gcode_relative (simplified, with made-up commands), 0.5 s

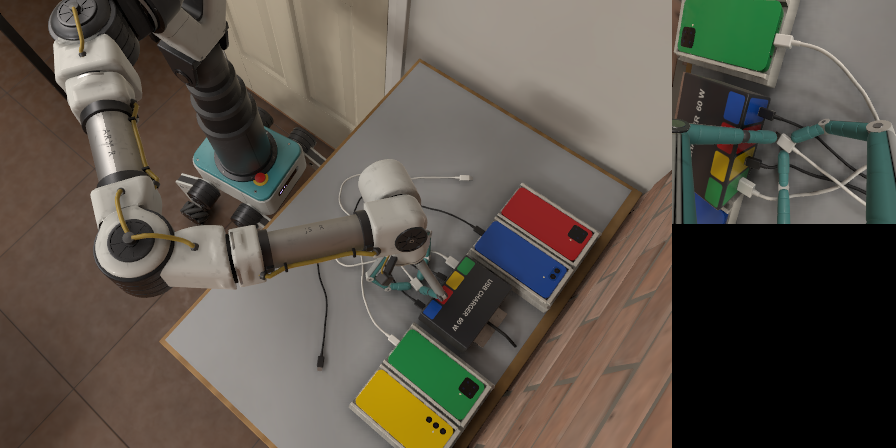R 681 -225 -14, 35 -14 -93, -86 35 -38, 22, tips 0 -17 167, 15 8 167, -15 8 167. Camera 718 -478 955, -24 28 -93, 85 52 -6

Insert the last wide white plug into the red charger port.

G91 G1 X0.0 Y0.2 Z-2.0 A0.0 B0.0 C0.0 S0.0
M100 (thumb) 0.0 8.8 -2.8
M100 (index) -8.9 -5.8 -3.1
M100 (middle) 8.8 -5.1 -4.0
